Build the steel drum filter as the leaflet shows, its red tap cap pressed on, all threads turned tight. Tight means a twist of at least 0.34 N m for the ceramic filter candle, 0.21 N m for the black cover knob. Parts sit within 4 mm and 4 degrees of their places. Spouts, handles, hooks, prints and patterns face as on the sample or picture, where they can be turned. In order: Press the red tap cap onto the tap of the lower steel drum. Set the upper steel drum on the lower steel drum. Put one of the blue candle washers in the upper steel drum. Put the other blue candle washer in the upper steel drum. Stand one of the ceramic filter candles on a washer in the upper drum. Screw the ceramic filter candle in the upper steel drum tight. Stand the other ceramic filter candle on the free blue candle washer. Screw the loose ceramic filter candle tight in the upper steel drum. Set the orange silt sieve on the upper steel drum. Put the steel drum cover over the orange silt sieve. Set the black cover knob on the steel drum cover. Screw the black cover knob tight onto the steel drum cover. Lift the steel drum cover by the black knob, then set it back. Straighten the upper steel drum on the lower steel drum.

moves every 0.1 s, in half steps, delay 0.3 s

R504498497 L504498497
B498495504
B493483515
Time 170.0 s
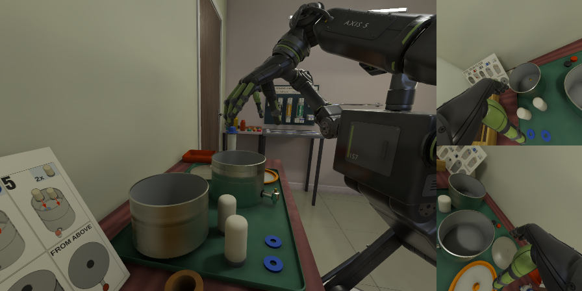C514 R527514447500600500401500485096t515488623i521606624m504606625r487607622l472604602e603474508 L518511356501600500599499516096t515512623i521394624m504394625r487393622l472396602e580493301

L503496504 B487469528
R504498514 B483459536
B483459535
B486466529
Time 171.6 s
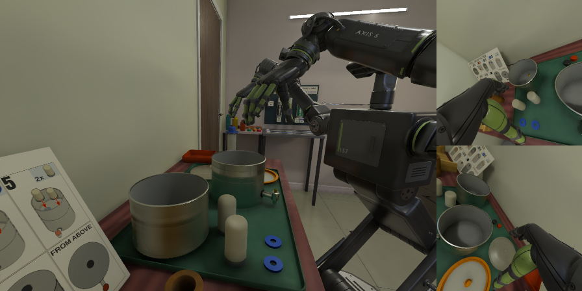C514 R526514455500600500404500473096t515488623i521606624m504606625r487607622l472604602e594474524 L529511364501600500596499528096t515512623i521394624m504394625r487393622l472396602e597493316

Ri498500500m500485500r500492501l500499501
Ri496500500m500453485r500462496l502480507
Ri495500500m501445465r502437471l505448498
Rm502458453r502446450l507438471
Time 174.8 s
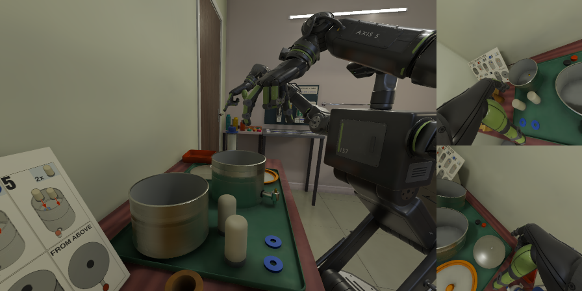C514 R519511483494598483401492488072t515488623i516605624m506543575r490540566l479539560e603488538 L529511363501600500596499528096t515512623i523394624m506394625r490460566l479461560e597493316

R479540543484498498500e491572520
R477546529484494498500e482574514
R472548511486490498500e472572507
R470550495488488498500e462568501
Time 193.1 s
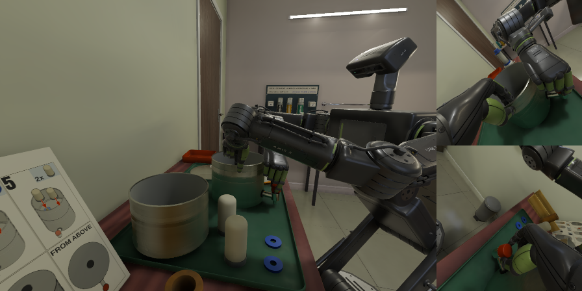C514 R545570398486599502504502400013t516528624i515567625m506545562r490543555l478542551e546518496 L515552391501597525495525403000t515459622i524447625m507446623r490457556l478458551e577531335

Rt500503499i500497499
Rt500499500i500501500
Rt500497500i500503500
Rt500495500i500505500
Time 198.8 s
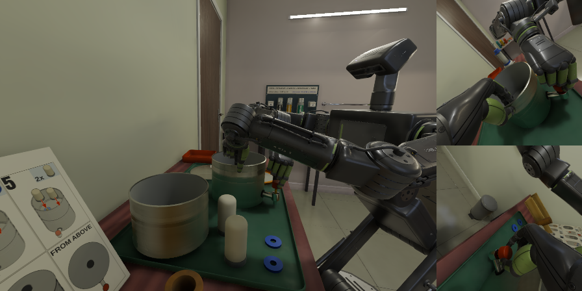C514 R546566397478598500504501400014t516526624i517566625m506545563r490543556l478542551e546515496 L515552391501597525495525403000t515459622i524447625m507446623r490457556l478458551e577532335

R500512502t510537484i504464483
R502514502t507534486i506469486
R504516500t505531488i505472488
R502514500t502528490i504475490
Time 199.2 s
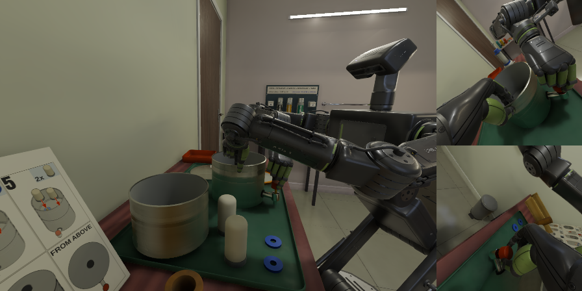C514 R546567397478597500504501400014t515527624i515566625m506545563r490543556l478542551e546515496 L515552391501597525495525403000t515459622i524447625m507446623r490457556l478458551e577532335

Rt501526492i504477492
Rt501524492i504478492
Rt500523493i504479493
Rt500522493
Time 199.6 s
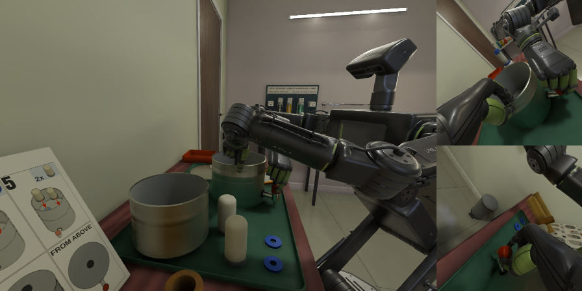C514 R546570397478598500504501400014t519526624i515566625m506545562r490543556l478542551e546517496 L515552391501597525494525403000t515459622i524447625m507446623r490457556l478458551e577532335

R502500498t501524492i504477492
R502502498t501526491i503475491
R502506500t502528490i504473489
R500512500t502529489i505472489 Lt506467482
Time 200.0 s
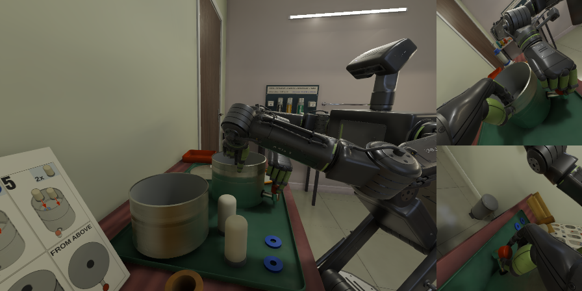C514 R546570397478597500504501400014t517526624i516566625m506545562r490543556l478542551e546518496 L515552391501597525494525403000t515459622i524447625m507446623r490457556l478458551e577532335

R500520500
R502526502t507534486i498468485
R502530504t514538482i494465481
R498532504t512538482i495466482
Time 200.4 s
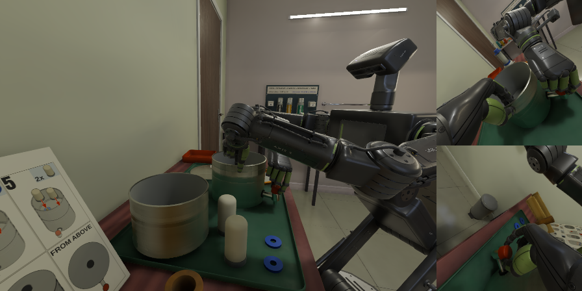C514 R546571397477597499504500400012t511528623i526564625m506545562r490543556l478542551e546518496 L515552391501597525494525403000t515459623i524447625m507446623r490457556l478458551e577532335

R492532506t513538483
Rt512535485i503467484
Rt512532487i503468486
Rt512530488i502470487
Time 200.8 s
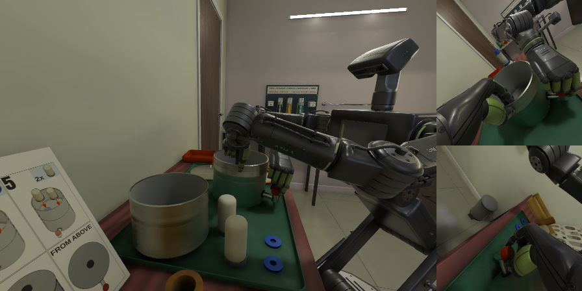C514 R547573396477597498504499400011t506529622i518565624m506545562r490543556l478542551e545520496 L516552391501597525494525403000t515459623i523448624m507446623r490457556l478458551e577531336

Rt512529489i502471488
Rt512528490i502472489
R492522508
R492516508
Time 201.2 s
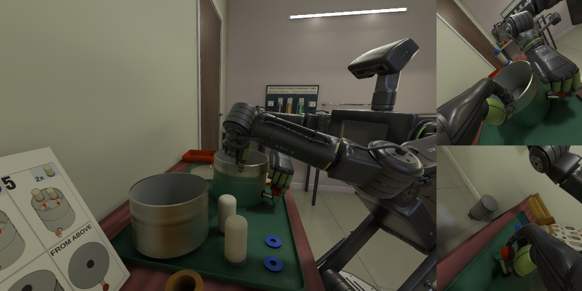C514 R547573396477597498504499400011t505529622i519565624m506545562r490543556l478542551e545520496 L516552391501597525494525403000t515460623i523448624m507446623r490457556l478458551e577531336

R494510506
R496502506
R496498504
R498496504
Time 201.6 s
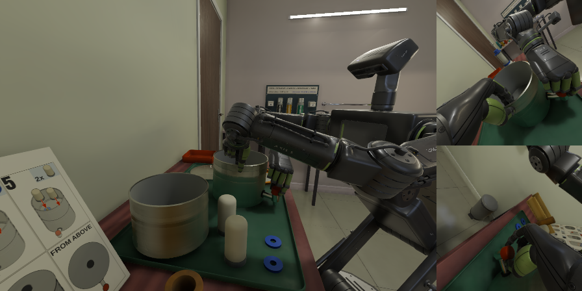C514 R547572396477597498504499400010t505529622i520565624m506545562r490543556l478542551e546520496 L515552391501597525494525403000t515459623i524448625m507446623r490457556l478458551e577532336

R498498502
hold
R500500500t509527491i500473489
hold
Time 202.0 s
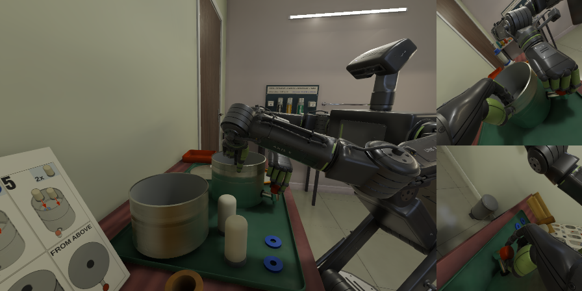C514 R546571397478598499504500400011t507529622i520565625m506545562r490543556l478542551e546519496 L515552391501597525495525403000t515459623i523448625m506446623r490457556l478458551e577531336

Rt507520494i500479492
Rt503507498i500493498
Rt500499500i500501500
Rt500497500i500503500
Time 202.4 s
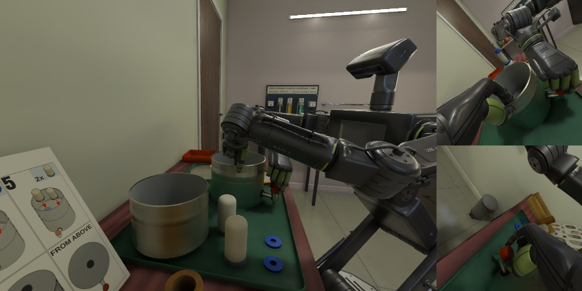C514 R546571397478598500504500400012t507528623i519565625m506545562r490543556l478542551e546519496 L515552391501597525495525403000t515459623i523448625m506446623r490457556l478458551e577531336

Rt500496500i501505501
Rt504491501i499510501m500499505r500499504l500498504
Rt506492501i497509500m500498507r500499503l500499503
Rt506495501i496504499m500499508r500498507l501498506
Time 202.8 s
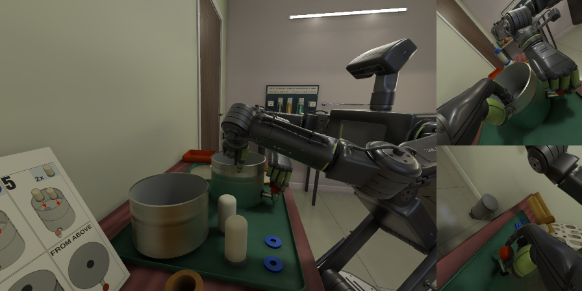C514 R546571397478598500504501400016t507525623i520568625m506545562r490543556l478542551e546518496 L515552391501597525495525403000t515460623i523448625m506446623r490457556l478458551e577531335

Rt504499501m500500506r500499504l501500503
Ri498499500m500500505l500500503
Rr500500502l500500502
Rr500500502
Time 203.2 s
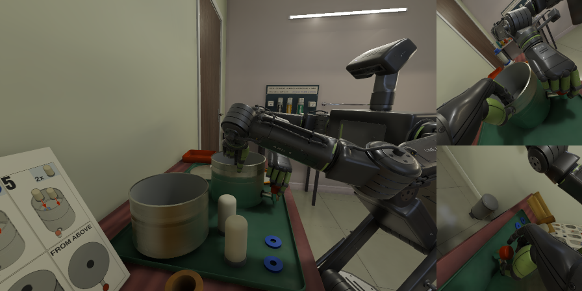C514 R546571397478598500504501400027t513518624i517576625m506543570r490541561l478540556e546519496 L515552391501597525495525403000t515460623i523448625m506446623r490457556l478458551e577531335

R502496498r500500502
Rr500500502l501500501
hold
hold
R502496500
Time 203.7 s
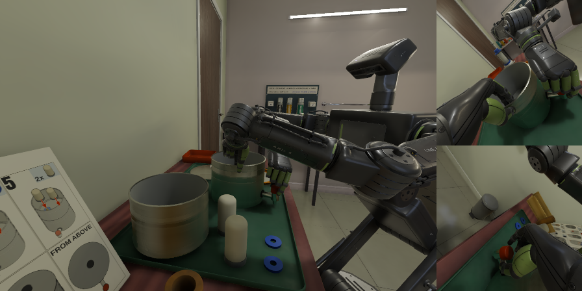C514 R546571397478598500504501400026t514518625i515575625m506543574r490541564l478540558e546518496 L515552391501597525495525403000t515460623i523448625m506446623r490457556l478458551e577532335

R502492500500500496500
R502488500502500490500
R500482498502500484500
R500476498501500480500
R500478498500500482500e500492500
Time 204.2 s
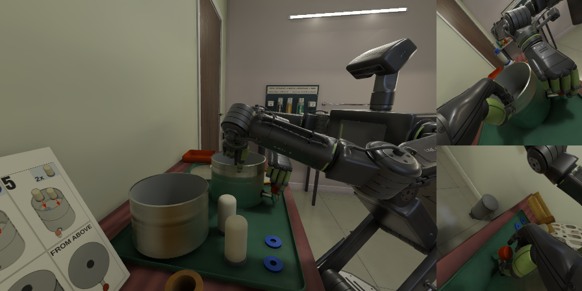C514 R546570397479598500504501400026t514518625i515575625m506543574r490541566l479540559e546518496 L515552391501597525495525403000t515460623i523448625m506446623r490457556l478458551e577532335

R502482498500500486500
hold
Lt507467482i495521488m498517489
R502498500
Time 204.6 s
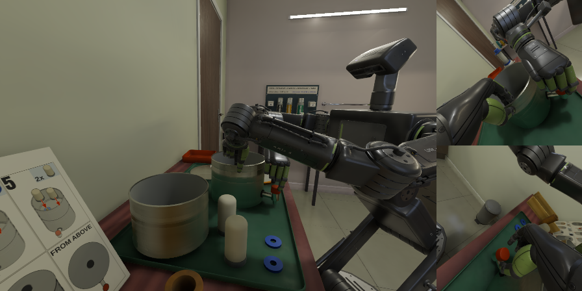C514 R546566397492600500504501400026t514518625i515575625m506543574r490541566l479540559e546517496 L515552391501597525495525403000t515460623i523448625m506446623r490457556l478458551e577531335

Rt501506500i500495500
hold
Ri500495500
R502500500t500505500i500495500
Rt500504500i500495500
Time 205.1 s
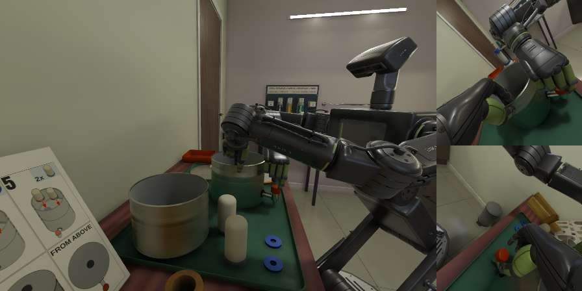C514 R546566397495600500504501400025t515519625i515574625m506543574r490541566l479540559e546517496 L515552391501597525495525403000t515459623i523447625m506446623r490457556l478458551e577531335

Rt500505500i500495500
Rt500505500i500495500
Rt500505500i500495500
Rt500505500i500495500
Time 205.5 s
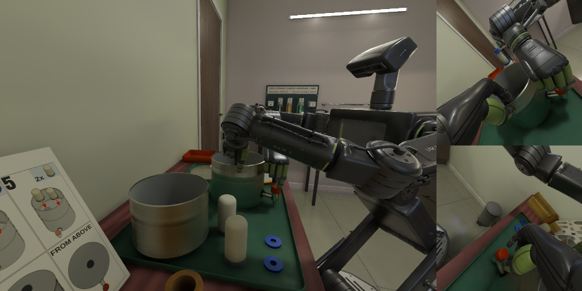C514 R546566397495600501504501400015t515526625i515568625m506543574r490541566l479540559e546517496 L515552391501597525495525403000t515459623i523447625m506446623r490457556l478458551e577531335

Rt500505500i500495500
Rt500505500i501495500
Ri500497500
Rt500510497i501490497m500500499r500500499
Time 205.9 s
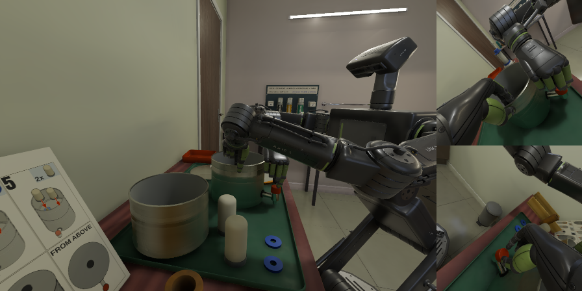C514 R546566397495600501504501400006t515531625i516562626m506543574r490541566l479540559e546517496 L515552391501597525495525403000t515459623i523447625m506446623r490457556l478458551e577531335

Rt500501500i500499500m499500500r500500501
Rt500509497i501491497m500500499r500500499l500500499
Rt501514494i502486494m500500497r500500497l500500497
Rt500501500i500499500m500500501r500499500l500499500
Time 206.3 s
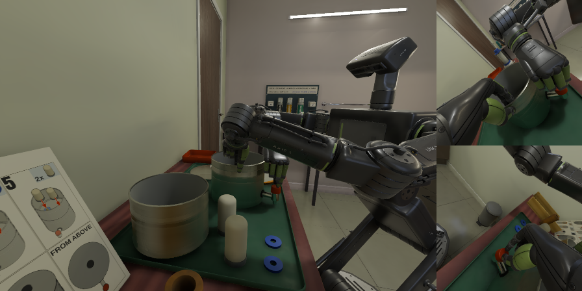C514 R546566397495600501504501400000t515538624i516556625m506543574r490541565l479540559e546517496 L515552391501597525494525403000t515459623i523447625m506446623r490457556l478458551e577531335

Rt500496502i500504502r500500502l500500501
Rr500500502l500500502
Rt500497501i499503501
Rt500499500i499500500
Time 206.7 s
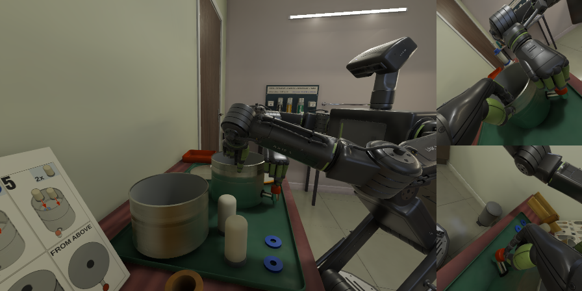C514 R546566397495600501504501400000t515542623i517552624m506543572r490540564l479539557e546517496 L515552391501597525494525403000t515459623i523447625m506446623r490457556l478458551e577531335

hold
hold
hold
R502500500
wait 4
Ri500500499
hold
hold
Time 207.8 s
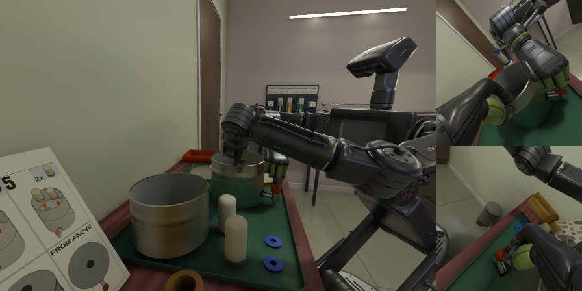C514 R546566397495600500504501400000t515537625i516556626m506543574r490540566l478539559e546517496 L515552391501597525495525403000t515459623i523447625m506446623r490457556l478458551e577531335

hold
R502500498t500505500i500497501
R502504498
R502508500t500505500i501495500
R500512500t502517493i503483493m500500498r500500499l500500499
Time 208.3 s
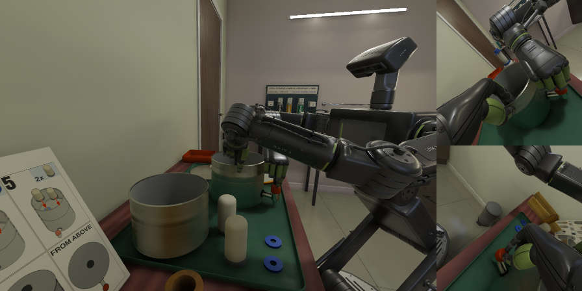C514 R546566397495600501504501400000t515538624i516555625m506543575r490540566l478539559e546517496 L515552391501597525494525403000t515459623i523447625m506446623r490457556l478458551e577531335

R500518500t504532484i507468483m500500497r500500497l500500497
R500522498t506543473i510458471m500500497l501500497
R500524500m500500497r500500497
R498526502m500500497r500500497l501501498
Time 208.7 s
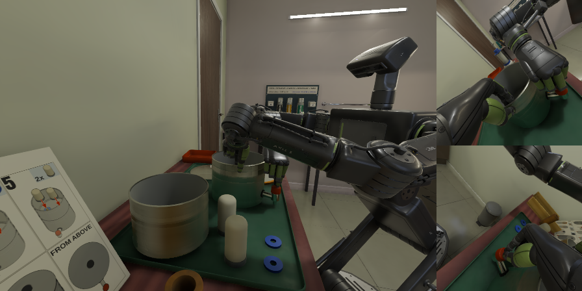C514 R546566397495600500504500400000t515542624i517551626m506543574r490540565l478539559e546517496 L515552391501597525494525403000t515459623i523448624m507446623r490457556l478458551e577531335

R498528504t507540475m500500497l501501498
R496530504t507539476i509460473m500500497r500500497l500500498 Lt506467482i496520489m498518488
Rt508536478i509461475m500500497r500500497l500500498
Rt508534480i508463476m500500497l500500498
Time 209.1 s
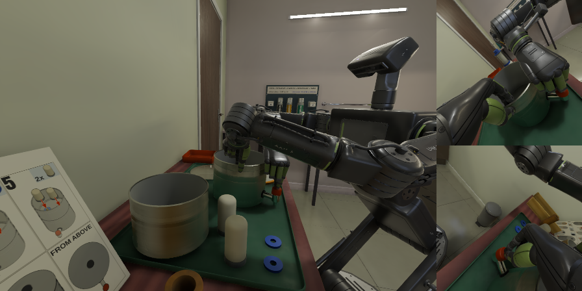C514 R547567396494600499504499400000t513545623i517551626m506544570r490540561l479540555e546518496 L516552391501597525494525403000t515460623i523448624m507446623r490457556l478458551e577531335

Rt509533481i508463477m500500497r500501498l500501498
Rt509532482i507465478m500501498
Rr499501499l500501499
R496528510t509531483i507467479r499502499
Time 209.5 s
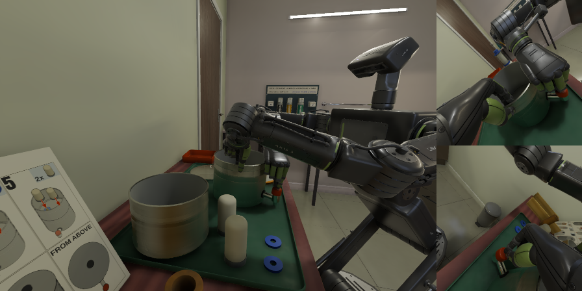C514 R546567396494600499504499400000t510546622i517550625m506544566r490540558l479540553e545518496 L516552391501597525494525403000t515459623i522448624m506446623r490457556l478458551e577531335

Ri507466479
R496530512t509532482
R496530514i507466478
R496528514t512529482i507471479
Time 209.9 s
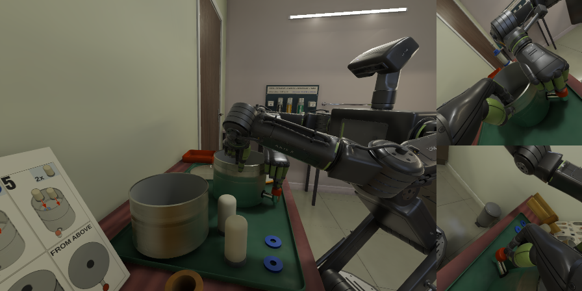C514 R546567396494600498504499400000t510546623i517550625m506545564r490542557l478541552e546518496 L516552391501597525494525403000t515459623i522448624m506446623r490457556l478458551e577531335

R500518510t512527482i504484487m501499499
Rt511524484i502490492
R502506504500500500500t511523486i501494496r500501499 Lt504468482i496522488m499516490
Rt510521487
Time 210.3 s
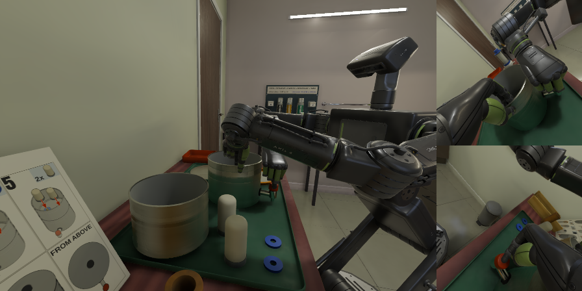C514 R545570397495600501504501400000t509558617i522523610m506546564r490543557l478541552e546519497 L515552391502597525494525403000t516459623i522446625m506447622r490457556l478458551e577531335

Rm500498500
Rt505497503i497515510
R500500502t506509496i499503503m500499499r500501498l500501498
R500492502t504508496i500506505m500500499l500500499
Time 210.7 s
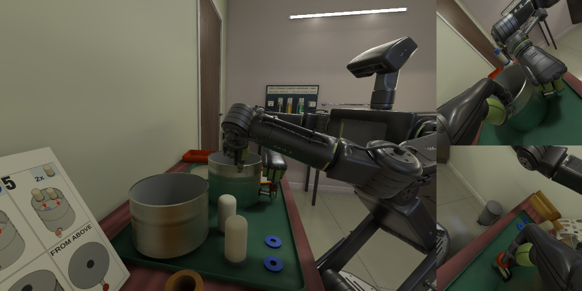C514 R546570398495600501503501400000t511560616i522524611m506548563r490543556l478541551e546519497 L515552391501597525495525403000t516459623i523446625m505447622r490457556l478458551e577531335

R500482502t502502498i499512507m500499501r500499501l500499501
R502472502t499486504i497525511m500496506r500498504l500499504
R502466504t498475506i498533512m501494508r500499508l501498508
R502466506t498473506r500498506
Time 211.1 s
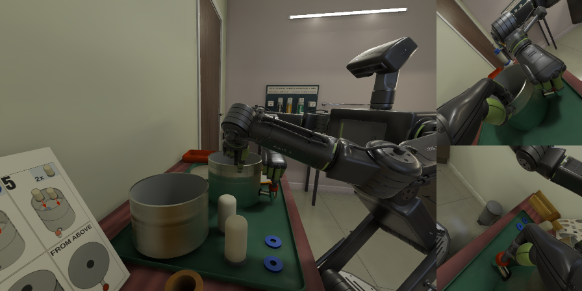C514 R545569398495600501503501400000t510558617i521528615m506549564r490544555l478542550e546519497 L515552391501597525495525403000t516459623i524446625m505447622r490457556l478458551e577531335

R502470506t500482503i499518504m500500505r500499503l500499503
R502478506t505492501i499506500m500501503r500500502l500500502
R502486504t506497501r500500502
R502494500t505500501i499500499 Lt503468482m499515490
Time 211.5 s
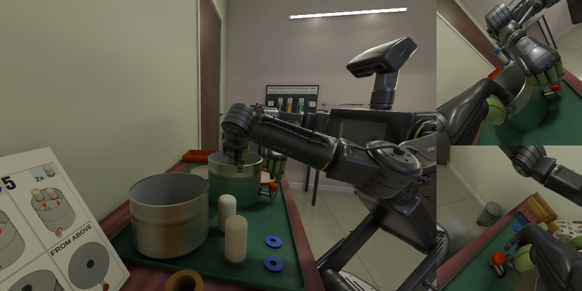C514 R545562399495600500504501400001t508535622i519560627m506543572r490541563l479539558e547516498 L515552391501597525495525403000t516459623i524446625m505447622r490457556l478458551e577531335

Ri498499500r500500502l501500501
Ri498499500r500499501
Rr500499501
Rt501501501i499499499
